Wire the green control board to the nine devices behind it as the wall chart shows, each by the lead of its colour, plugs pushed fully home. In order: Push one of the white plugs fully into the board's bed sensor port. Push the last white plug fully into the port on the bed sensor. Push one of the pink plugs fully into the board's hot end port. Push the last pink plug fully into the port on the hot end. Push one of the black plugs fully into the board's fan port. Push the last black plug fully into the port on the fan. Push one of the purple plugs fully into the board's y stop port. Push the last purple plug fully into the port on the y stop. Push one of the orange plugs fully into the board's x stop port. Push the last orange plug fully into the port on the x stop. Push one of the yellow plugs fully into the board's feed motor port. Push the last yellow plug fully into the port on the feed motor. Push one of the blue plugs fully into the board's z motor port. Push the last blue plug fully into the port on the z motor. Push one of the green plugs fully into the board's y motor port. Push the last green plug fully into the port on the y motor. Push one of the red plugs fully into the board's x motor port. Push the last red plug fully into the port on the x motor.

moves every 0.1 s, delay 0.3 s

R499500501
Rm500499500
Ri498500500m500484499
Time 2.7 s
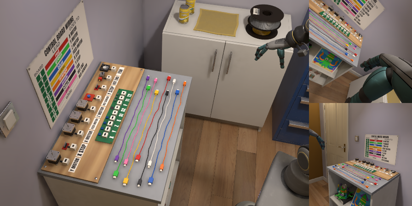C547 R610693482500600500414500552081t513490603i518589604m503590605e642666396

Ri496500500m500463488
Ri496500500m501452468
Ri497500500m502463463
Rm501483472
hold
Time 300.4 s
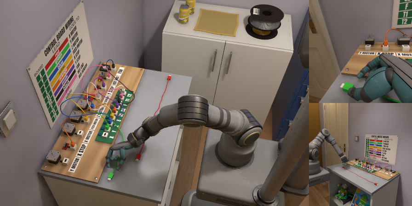C547 R459765411475563426405500532015t513520604i513558605m506537562e528675405

R495521488
R497517493
R499510497
hold
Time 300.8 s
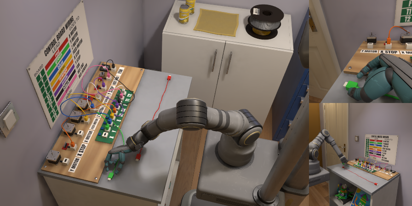C547 R458770407475563427405500532015t513520604i513558605m506537562e526679402

R501502500500500500500t499503500i500498500
Rt499505500i500496500
hold
Rt499504500i500496500
Rt499504500i500495500
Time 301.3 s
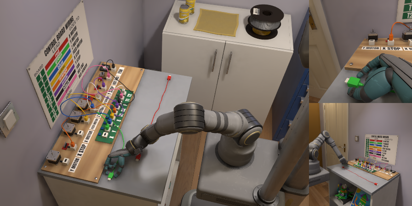C547 R458771406474563427405499533013t514522604i513558605m506537562e525680401

Rt499504500
Rt499504500i500495500
Rt499501500
Rt499504499i500495499
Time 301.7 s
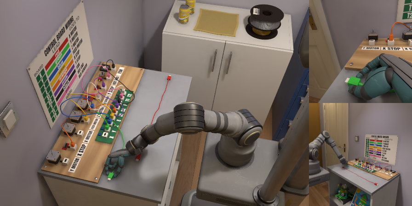C547 R458771406474563427405499533007t514526605i513554606m506537562e525680401

Rt500508497i501491497m500500498
Rt500511496i501488496m500500497
hold
Rt499511497i501488496m500500497
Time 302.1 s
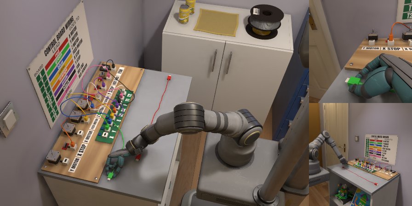C547 R457771406474563427406499533005t514527605i513553606m506537562e525680401

Rt500511497m500500497
hold
hold
R500487501502499500500m500500497
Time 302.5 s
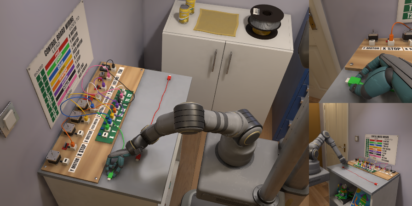C547 R457771406474563427405499533004t514528604i513552605m506537559e525680401

R499472501504497501500
R496461502508493505500t501509497i502490497
R495459502512489507500t500506498i501493498m500501498e520477500
R493460502516486509500t500505499i501494499m500501500e519480499
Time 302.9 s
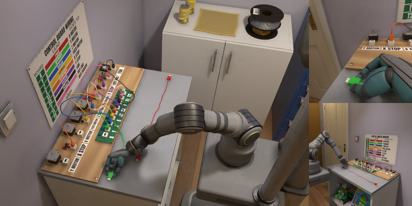C547 R457770406475564427405499532004t513528604i513552605m506537556e527678402

R492461501518485510500m500500501e518482499
R491461502518484510500e517484500
R490462502518484510500i501494498m500500502
R490463502518484510500
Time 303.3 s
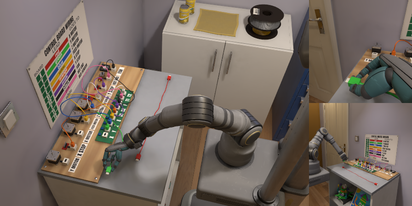C547 R456758407478571433403489520006t513527604i513553606m506538554e533671402

R490463502518484511500
R489463503518485511500
R488464503518484511500
R484466504518484511500
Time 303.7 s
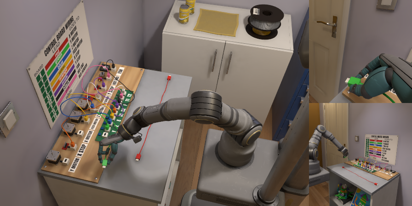C547 R453745408480582447403474497006t513527605i513552606m506537556e538666402

R480470505518484510500
R475475506518485510500
R472480507518485510500
R469486508519485511500t501507498i501494498e480517498
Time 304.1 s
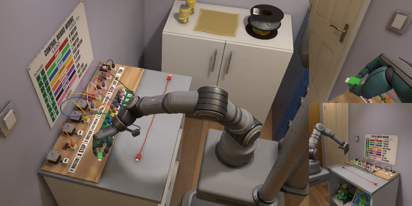C547 R449736409478588458408467478006t513527605i513552605m506537556e540664403

R467492508519484511500t501508498i501493498m500500499
R466496508518484511500t501509497i501492497m500500498
R465498508518484511500t501510497i501490497
R466499509518485511500t501511497m500500498
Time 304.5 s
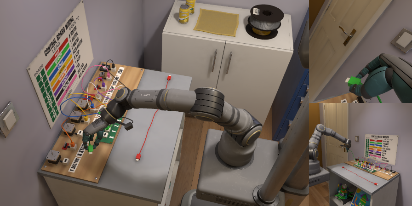C547 R440730411474593473418464456006t513527605i513552605m506537556e535669403

R466500509518485511500i502489497
R466502509518485511500
R466505509518484511500
R468510508518484511500
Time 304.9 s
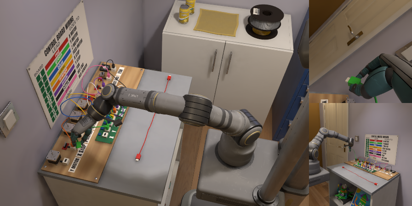C547 R427729415466593488433467434005t514527605i513552605m506538554e527677405

R471516508518484511500
R477523506518485511500
R484529505518485511500
R491533503518485511500
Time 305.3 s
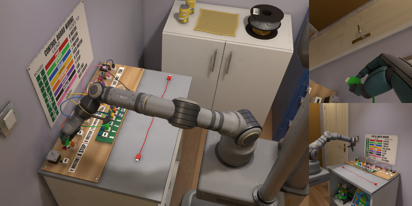C547 R418731417458591499447474419005t514527605i513552605m506537553e519686410

R496536501518485511500
R499540500517486510500t500508498i501492498
R500544500515488509500t499505499i500495499
R501545500510491506500m500500501
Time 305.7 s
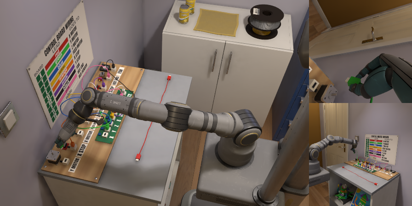C547 R412740419447585508464487408005t514527605i513552605m506537553e516693412

R501541501t500506498m500500502
R501529501502498501500
hold
hold
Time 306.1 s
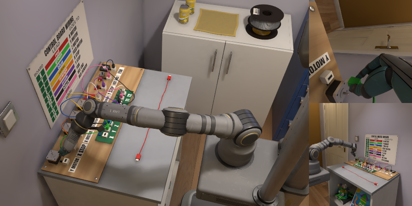C547 R412755419438578513477499403006t513527605i513553606m506537554e515698411

hold
hold
hold
R501502501501499502500
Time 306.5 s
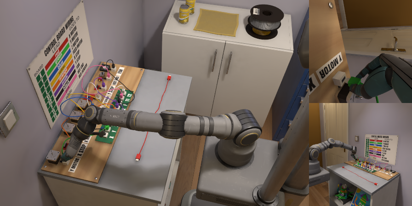C547 R412759419438577514478499403005t514527604i513553606m506537555e514699411

R502505501501498503500i501493498
R502506501
R502506501499500502500
R501505500498505501500
R500504500498508501500
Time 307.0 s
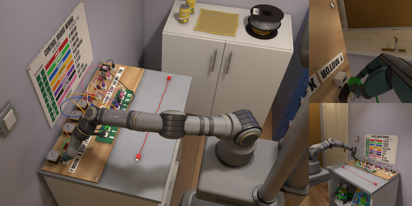C547 R412760419437576513479499402005t514527604i513553606m506537555e514699411

R500503501498502501500
R500503503498493501500t501508498i501492498
R501503503498493500500t502509497i502491497m500500499
R500503502498498500500t502511497i502490497
